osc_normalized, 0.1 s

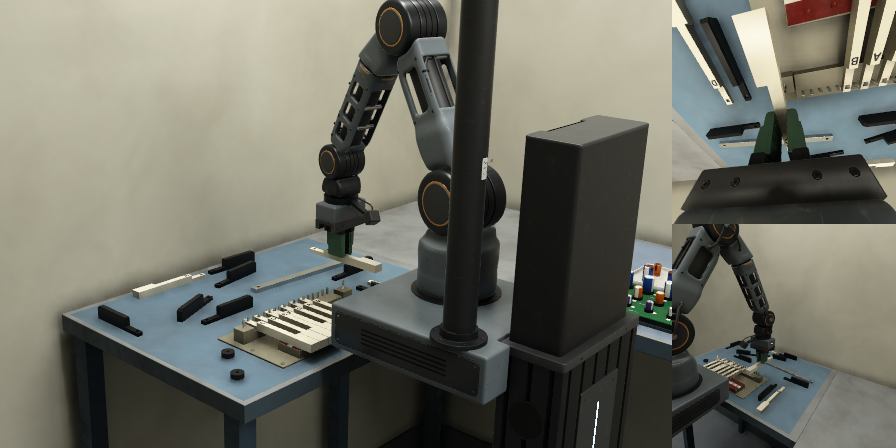R 398 -74 113, 1 -1 -100, 0 100 -1, 11. Base. Camera -786 1279 735, 63 -71 -30, -75 -67 2

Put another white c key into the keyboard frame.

[-0.080, 0.115, -0.008, 0.000, 0.000, 0.000, 1.00, 0.000, 0.000, 0.000]
